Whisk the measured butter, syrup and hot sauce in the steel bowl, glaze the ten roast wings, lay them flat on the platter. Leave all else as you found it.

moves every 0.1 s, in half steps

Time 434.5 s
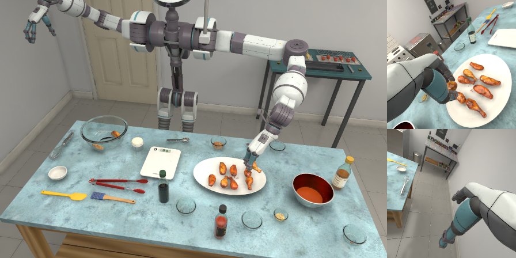C537 R289650664500600500446500416119t521486652i530630654m506630655e351656768 L582724487492599507560499580032t522467653i530419655m506411654e641642604

L628510460500466498500
L628510460500466498500
L628512460500468498500
L626514460500468500500e497494492
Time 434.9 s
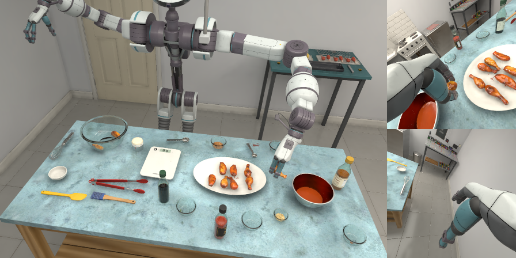C537 R290650664500600500446500416119t521486652i530630654m506630655e351656768 L608726480490599506540498592032t522467653i530419655m506411654e642644607

L627516458500468498500e494494485
L627516458500466498500e491496479
L622524463502466498500
L612526462500468498500
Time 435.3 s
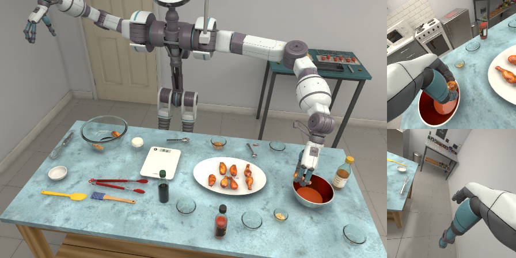C537 R290650664500600500446500416119t521486652i530630654m506630655e351656768 L633730472488599505518497598032t522467653i530419655m506411654e640643603

L585546472499470496500
L548568483499474494500
L517576494499480494500
L502572498499486494500
